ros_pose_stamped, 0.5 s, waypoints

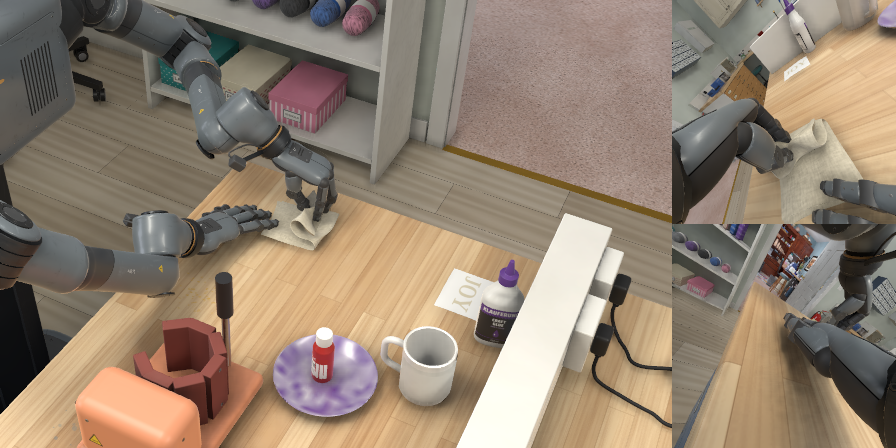R 419 120 824, 5 27 -96, 30 91 27, 28, tips 57 103 74, 33 143 97, 6 153 101, -22 145 96. L 540 237 889, 14 3 -99, -96 -24 -14, 0, tips 15 -37 123, 24 -52 125, 6 -52 125, -13 -48 121. Camera 1081 -908 1982, -30 69 -66, 90 44 5
right_pose: {position: {x: 0.4186, y: 0.1198, z: 0.8237}, orientation: {x: 0.155, y: 0.978, z: 0.138, w: 0.003}}
right_gripper: {position: 0.0281}
right_thumb: {thumb_x: 0.0572, thumb_y: 0.1031, thumb_z: 0.0737}
right_index: {index_x: 0.0333, index_y: 0.1429, index_z: 0.0966}
right_middle: {middle_x: 0.0056, middle_y: 0.1525, middle_z: 0.1013}
right_ring: {ring_x: -0.0220, ring_y: 0.1454, ring_z: 0.0959}
left_pose: {position: {x: 0.5402, y: 0.2367, z: 0.8890}, orientation: {x: -0.788, y: 0.612, z: -0.046, w: 0.053}}
left_gripper: {position: 0.0000}
left_thumb: {thumb_x: 0.0150, thumb_y: -0.0367, thumb_z: 0.1230}
left_index: {index_x: 0.0239, index_y: -0.0525, index_z: 0.1254}
left_middle: {middle_x: 0.0056, middle_y: -0.0524, middle_z: 0.1253}
left_ring: {ring_x: -0.0126, ring_y: -0.0475, ring_z: 0.1208}

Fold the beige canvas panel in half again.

right_pose: {position: {x: 0.4186, y: 0.1197, z: 0.8224}, orientation: {x: 0.156, y: 0.978, z: 0.135, w: 0.001}}
right_gripper: {position: 0.0272}
right_thumb: {thumb_x: 0.0573, thumb_y: 0.1030, thumb_z: 0.0737}
right_index: {index_x: 0.0332, index_y: 0.1428, index_z: 0.0967}
right_middle: {middle_x: 0.0056, middle_y: 0.1536, middle_z: 0.1008}
right_ring: {ring_x: -0.0220, ring_y: 0.1424, ring_z: 0.0999}
left_pose: {position: {x: 0.5403, y: 0.2378, z: 0.8788}, orientation: {x: -0.788, y: 0.612, z: -0.046, w: 0.053}}
left_thumb: {thumb_x: 0.0204, thumb_y: -0.0637, thumb_z: 0.1114}
left_index: {index_x: 0.0229, index_y: -0.0347, index_z: 0.1178}
left_middle: {middle_x: 0.0056, middle_y: -0.0437, middle_z: 0.1202}
left_ring: {ring_x: -0.0124, ring_y: -0.0473, ring_z: 0.1207}
